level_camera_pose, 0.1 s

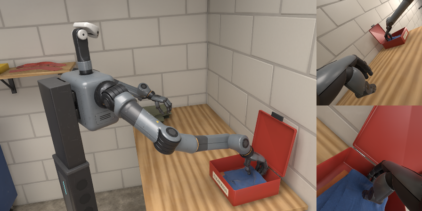R 422 780 1008, -1 100 0, 97 1 26, 28, tips 17 24 123, 26 69 124, 6 68 125, -15 69 121. L 7 659 1527, 32 94 -14, -87 35 35, 25, tips 17 -26 123, 25 -67 124, 6 -67 124, -14 -67 121. Base. Camera 844, -2 37 93, 100 6 0
R605695502499600500597501526028t500500500i500500500m500500500r500500500 L502665632532594486413535535025t500500500i500500500m500500500r500500500 B500500500

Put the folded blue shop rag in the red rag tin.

R605691502501600500596499527029m500503500r500499501 Li500499500
